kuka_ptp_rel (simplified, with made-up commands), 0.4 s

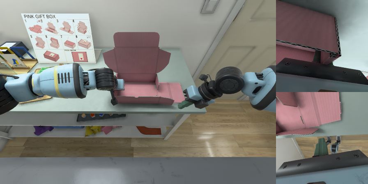R joints 112 63 -98 120 93 -57 55, 436 -205 854, 5 42 -91, -1 -91 -42, 0. L joints 106 32 -96 105 47 -73 81, 572 121 822, 51 -1 -86, 0 100 -1, 9. Torso joints 392. Base. Head 0 53. Camera 193 0 1288, 60 0 -80, 0 -100 0

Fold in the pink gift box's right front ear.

R: PTP_REL {A1 -0.74, A2 -5.96, A3 0.67, A4 -1.50, A5 -2.71, A6 0.39, A7 5.39}
R: GRIP(0.4)
L: PTP_REL {A1 0.02, A2 -0.01, A3 0.00, A4 0.09, A5 -0.03, A6 -0.08, A7 0.07}
L: GRIP(6.5)
